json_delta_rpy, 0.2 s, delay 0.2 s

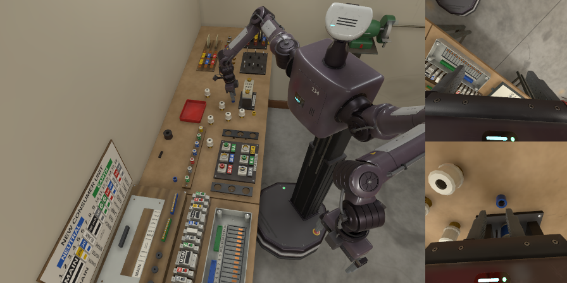R 133 -584 56, -15 12 -98, -58 -81 -1, 34. L 403 479 471, 0 0 -100, 0 100 0, 110. Base. Camera 771 594 1249, -24 -59 -77, -90 43 -5

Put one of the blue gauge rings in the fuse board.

{"right": {"position": {"x": 0.5, "y": -0.6, "z": -1.9}}}
